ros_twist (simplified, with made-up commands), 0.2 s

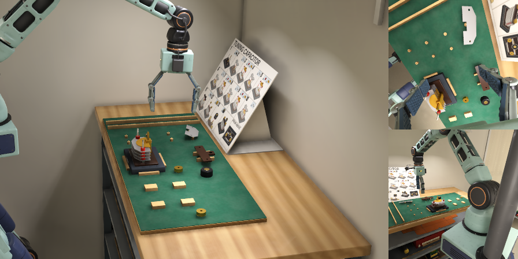R 581 -89 142, -8 -5 -100, 93 -35 -5, 116. Base. Camera -244 -1776 851, 44 81 -38, 89 -46 3

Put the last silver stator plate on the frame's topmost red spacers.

twist: {linear: {x: 0.106, y: 0.068, z: -0.064}, angular: {x: -0.06, y: 0.07, z: 1.40}}
gripper: {position: 0.116}
cmd_vel: {linear: {x: 0.000, y: 0.000}, angular: {z: 0.00}}
